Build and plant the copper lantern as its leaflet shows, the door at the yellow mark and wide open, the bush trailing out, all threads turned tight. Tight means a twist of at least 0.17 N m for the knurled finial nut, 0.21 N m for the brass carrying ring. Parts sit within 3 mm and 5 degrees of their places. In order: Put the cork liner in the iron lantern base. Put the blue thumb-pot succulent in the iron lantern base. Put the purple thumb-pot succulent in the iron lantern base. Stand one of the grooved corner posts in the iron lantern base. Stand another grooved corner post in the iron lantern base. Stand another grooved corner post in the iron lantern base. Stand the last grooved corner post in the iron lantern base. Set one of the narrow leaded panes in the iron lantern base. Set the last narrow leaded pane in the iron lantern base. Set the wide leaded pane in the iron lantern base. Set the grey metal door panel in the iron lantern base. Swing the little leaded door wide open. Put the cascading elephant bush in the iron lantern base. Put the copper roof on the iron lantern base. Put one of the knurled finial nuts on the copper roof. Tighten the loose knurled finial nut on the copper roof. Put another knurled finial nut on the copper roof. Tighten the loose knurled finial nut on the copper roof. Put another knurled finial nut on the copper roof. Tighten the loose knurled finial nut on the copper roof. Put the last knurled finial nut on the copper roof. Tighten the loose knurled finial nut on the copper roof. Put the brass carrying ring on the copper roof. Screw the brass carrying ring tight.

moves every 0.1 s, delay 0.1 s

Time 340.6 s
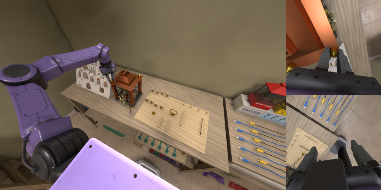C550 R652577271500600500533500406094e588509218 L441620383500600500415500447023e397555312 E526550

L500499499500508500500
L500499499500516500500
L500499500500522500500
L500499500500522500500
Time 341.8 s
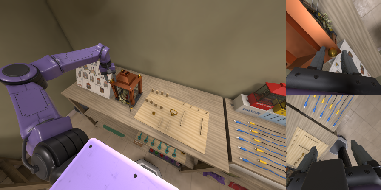C550 R652576271501600500533500406094e588509218 L441620383500600500404500473045e398555312 E526550

L503499500
L502492500
L502484500
L503476499
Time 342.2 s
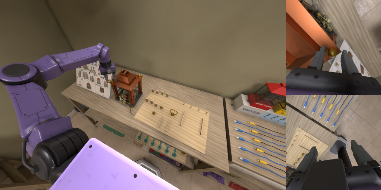C550 R652576271501600500533500406094e588509218 L441620383500600499404500473045e398555312 E526550

L504475496500498500500
L512474487500495500500
L523474477500490500500
L539475466500483500500
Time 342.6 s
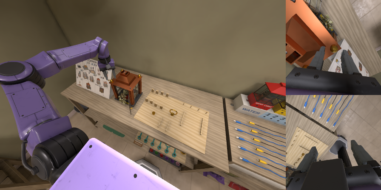C550 R652577271500600500533500406094e588509218 L442611382500600500404500471045e397552311 E526550

L552479459500476500500e504492500
L562488457500469500500e512491507
L566500460499464500500e519491513
L567516467499459500500
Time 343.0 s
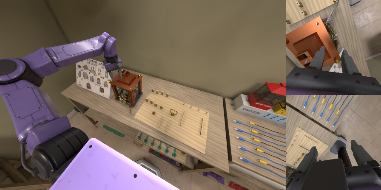C550 R652576271501600500533500406094e588509218 L459603369500600501415500447045e399549311 E526550

L566529473499457500500
L564541478500455499500
L562548480500454499500
L559553481500454499500
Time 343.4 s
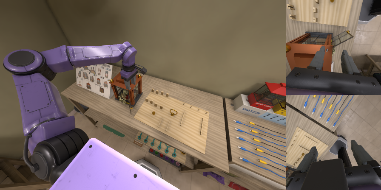C550 R652577271501600500533500406094e588509218 L482611359498600500452499412045e410546318 E526550

L556555481500455499500
L553557480501457498500
L551559479501460498500
L547560478500464498500
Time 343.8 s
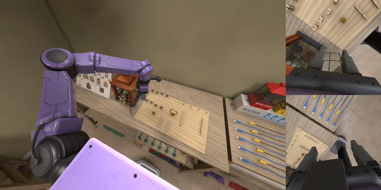C550 R652577271501600500533500406094e588509218 L502630352498600500506500400045e427550328 E526550

L542560479500469499500
L532556483500477499500
L522549488501484499500
L512537493500490499500
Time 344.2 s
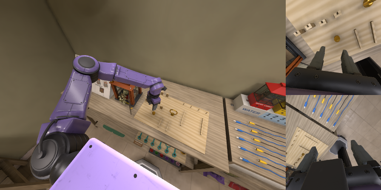C550 R652577271501600500533500406094e588509218 L517651345499600499544500410045e443560333 E526550

L505525497
L501513499500498499500
hold
hold
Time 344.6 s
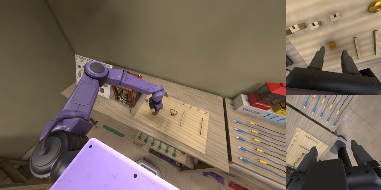C550 R652577271500600500533500406094e588509218 L520661343499600499552500414045e448566334 E526550

hold
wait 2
L500501500
hold
L500501500
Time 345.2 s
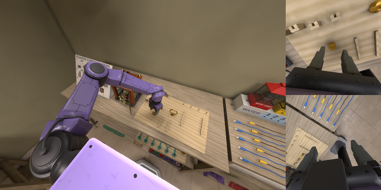C550 R652577271500600500533500406094e588509218 L520662343500600499552500414045e447567334 E526550

hold
hold
L500506502
L500512503
L500519503501499500500
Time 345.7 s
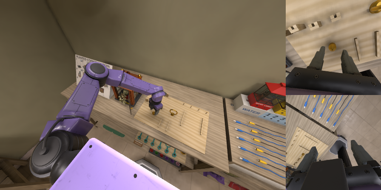C550 R652577271500600500533500406094e588509218 L521663344500600499552500414045e448567334 E526550

L500521502
L500518502
L499513501
hold
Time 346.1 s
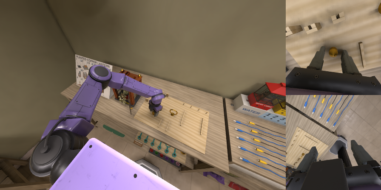C550 R652577271500600500533500406094e588509218 L521670344500600500552500415045e449571334 E526550

L500503500
hold
hold
hold
L499500499500500500460
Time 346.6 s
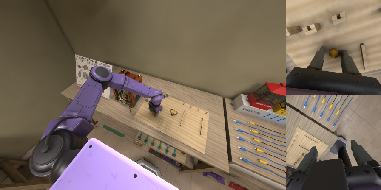C550 R652577271500600500533500406094e588509218 L521671344500600500553500415045e450572334 E526550

L499499499500500500460
L499499500500500500463
hold
L500499500
L500493500
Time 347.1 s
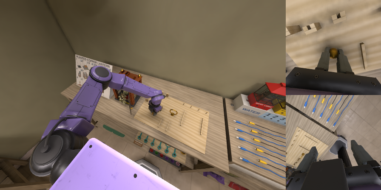C550 R652577271500600500533500406094e588509218 L520671344500600500553500415023e450572334 E526550

L500484500500497500500
L496467502500485500500
L492454504500471500500
L488448507500457500500
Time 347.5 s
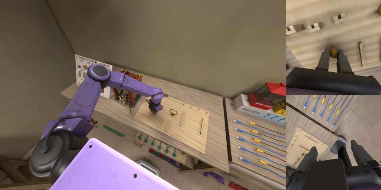C550 R652577271500600500533500406094e588509218 L520666344500600500557500418023e448569334 E526550

L485450508500449500500
L484455510499444500500
L485459511499443500500
L486462512500443500500
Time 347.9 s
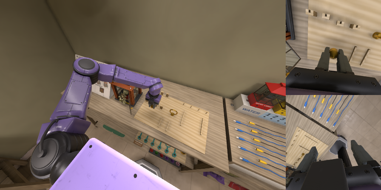C550 R652577271500600500533500406094e588509218 L515648347500600500593500463023e439561333 E526550

L486464511500444501500
L486467512500444500500
L485468513500445500500
L482472514500446500500
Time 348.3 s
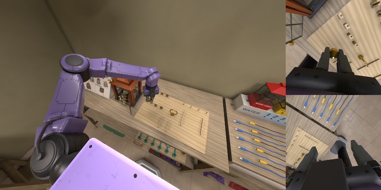C550 R652577271500600500533500406094e588509218 L510635351500600500595500532023e432556331 E526550

L479474514499447500500
L475477515499446500500
L472478515500444500500
L468479516500444501500
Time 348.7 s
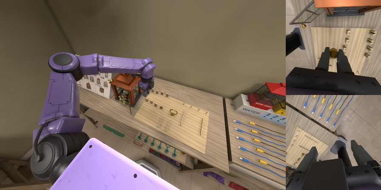C550 R652577271500600500533500406094e588509218 L503625357500600500554500584023e425554328 E526550

L464479516500444501500
L461479516500448500500
L460479515500453500500
L464482513500463500500
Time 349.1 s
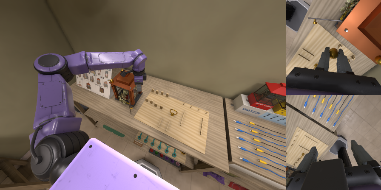C550 R652577271500600500533500406094e588509218 L491618362500600500489500599023e416553325 E526550

L470486511500474501500
L480493508500485501500
L489499504
L496501502500498500500
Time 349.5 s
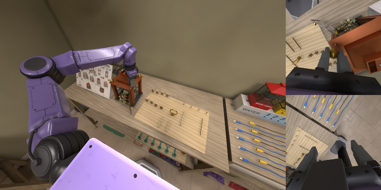C550 R652576271500600500533500406094e588509218 L480612366500600500453500588023e409554321 E526550

hold
L500500500500500500500
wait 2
L500501500
L499503499
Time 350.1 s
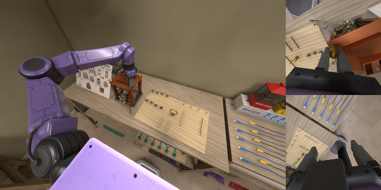C550 R652577271500600500533500406094e588509218 L478613367500600500451500587023e409554321 E526550

L499505499
L498506499
L498506499
L498506498
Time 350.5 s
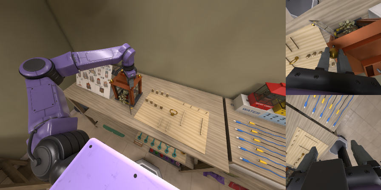C550 R652577271500600500533500406094e588509218 L478614367500600500451500587023e408555321 E526550

L499505498
L499505498
L499505499
L499506499
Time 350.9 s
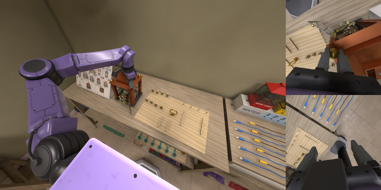C550 R652577271500600500533500406094e588509218 L478616366500600500451500587023e407556320 E526550

L499507500
L500507500
L500507500
L500506500
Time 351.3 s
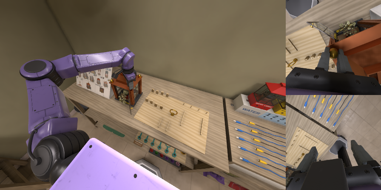C550 R652577271500600500533500406094e588509218 L477619366500600500451500587023e407556320 E526550

L500506500
hold
hold
hold
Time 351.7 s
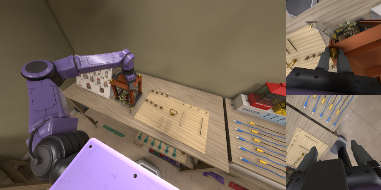C550 R652577271500600500533500406094e588509218 L477620366500600500451500587023e407557321 E526550

L500503500500523500500
L500503500500547500500
L500503500500565500500
L500503500500569500500
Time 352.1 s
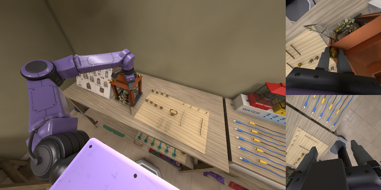C550 R652577271500600500533500406094e588509218 L477620366500600500473500596023e407557321 E526550

L500503500500570500500
L500503500500570500500
L500503500500570500500
L500502500500567500500
